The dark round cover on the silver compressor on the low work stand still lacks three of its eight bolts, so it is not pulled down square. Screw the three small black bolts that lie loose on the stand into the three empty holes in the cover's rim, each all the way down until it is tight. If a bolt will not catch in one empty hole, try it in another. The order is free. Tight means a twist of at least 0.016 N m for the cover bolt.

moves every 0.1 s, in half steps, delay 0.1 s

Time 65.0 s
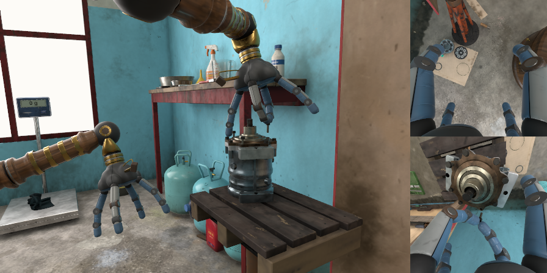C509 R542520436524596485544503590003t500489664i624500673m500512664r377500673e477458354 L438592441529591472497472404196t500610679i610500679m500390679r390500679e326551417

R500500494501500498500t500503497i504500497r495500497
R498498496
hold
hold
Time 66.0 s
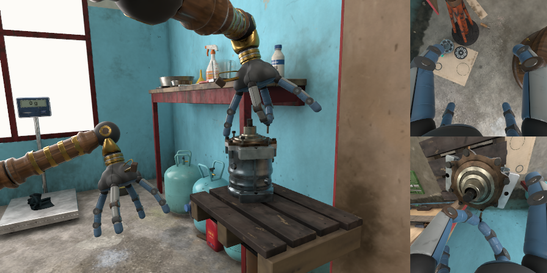C509 R542521436524596485544503590003t500489663i631500669m500512664r369500669e478459353 L438592441529591472497472404196t500610679i610500679m500390679r390500679e326552417

hold
R498500496502500501500
R498504493503500505500
R499508492505500507500
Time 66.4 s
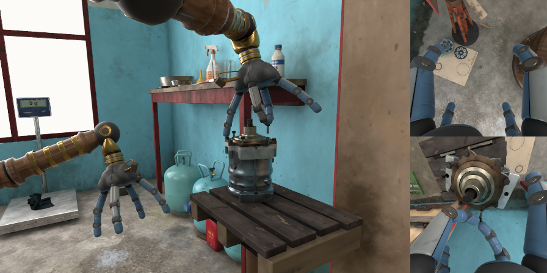C509 R542521436524596486544503590003t500489663i631500669m500512664r369500669e478459353 L438592441529591472497472404196t500610679i610500679m500390679r390500679e326552417

R499506492506500505500
R498504493505500504500
hold
hold
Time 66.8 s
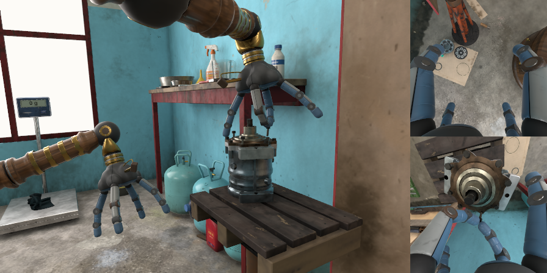C509 R542523435520597489544501590003t500489663i631500669m500512664r369500669e480461350 L438592441529591472497472404196t500610679i610500679m500390679r390500679e326552417

hold
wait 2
R500500497
hold
R498500496
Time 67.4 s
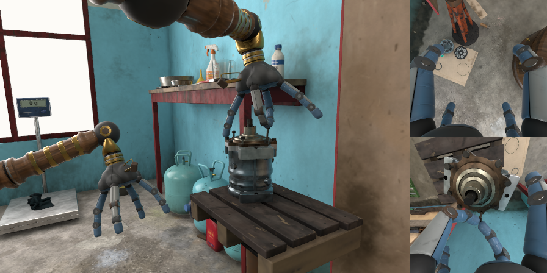C509 R542523435520597489544501590003t500489663i631500669m500512664r369500669e480461350 L438592441529591472497472404196t500610679i610500679m500390679r390500679e326552417

R498502496
R500502497
R501500498
R500500497
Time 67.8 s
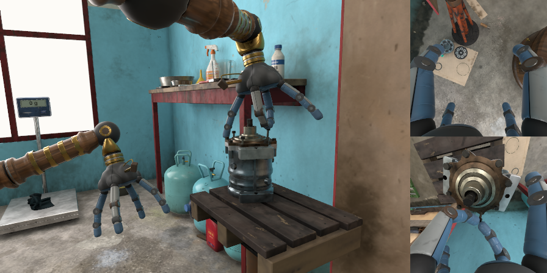C509 R542524435520597489544501590003t500489663i631500669m500512664r369500669e479461350 L438592441529591472497472404196t500610679i610500679m500390679r390500679e326552417

hold
R500502497
R500502497
R497502497
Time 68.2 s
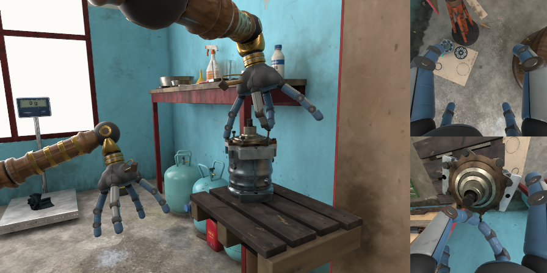C509 R542525435520597489544501590003t500489663i631500669m500512664r369500669e479461351 L438592441529591472497472404196t500610679i610500679m500390679r390500679e326552417

hold
R498502496
R498504496
R497504497
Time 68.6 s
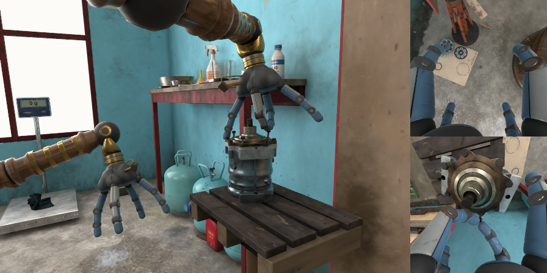C509 R542525435520597489544501590003t500489663i631500669m500512664r369500669e479462350 L438592441529591472497472404196t500610679i610500679m500390679r390500679e326552417

R498504496
R498502496
hold
hold
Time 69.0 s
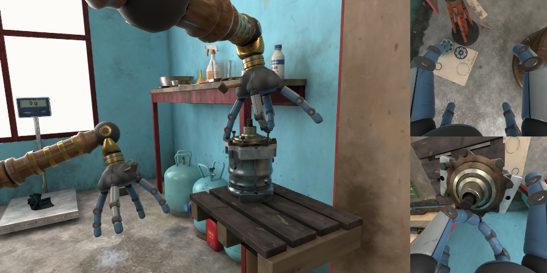C509 R542526435520597489544501590003t500489663i631500669m501511663r369500669e479462350 L438592441529591472497472404196t500610679i610500679m500390679r390500679e326551417

hold
R501500498t500504497i499500501m500494496r501500501
Ri497500502r503500502
Rt500505497i494500503m499494496r506500503
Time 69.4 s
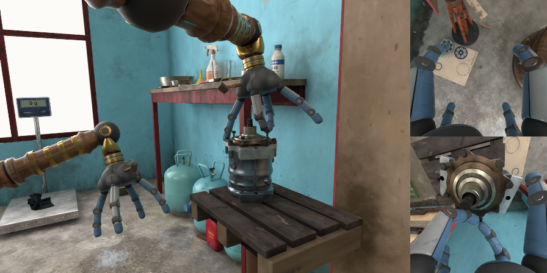C509 R542526435520597489544501590003t500488664i631500669m501511663r369500669e479462351 L438592441529591472497472404196t500610679i610500679m500390679r390500679e326552417

Ri494500504r505500503
Ri495500503r505500503
Ri496500502r504500502
R498498496
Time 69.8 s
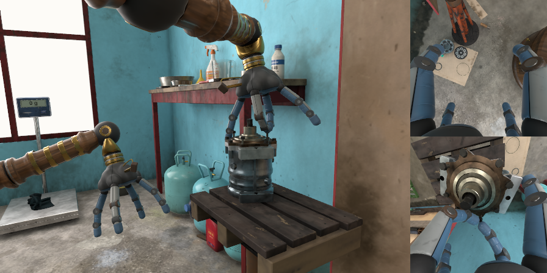C509 R542526435520597489544501590003t500488664i625500673m501511663r376500673e479462351 L438592441529591472497472404196t500610679i610500679m500390679r390500679e326552417

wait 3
R500498497m499495497r501500500
Rt500502499i499500501m500498499
Rt500499500i501500500m500501500r499500500
Ri499500500r499500500
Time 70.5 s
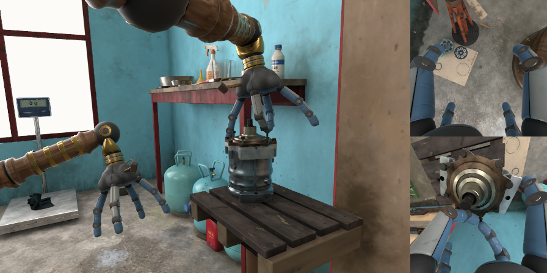C509 R542526435520597489544501590003t500489664i623501673m501511664r379500674e479462350 L438592441529591472497472404196t500610679i610500679m500390679r390500679e326552417

Rt500498500i499500500m500503500
R498498499t500497500m500503500
Rt500496500m500504500
hold
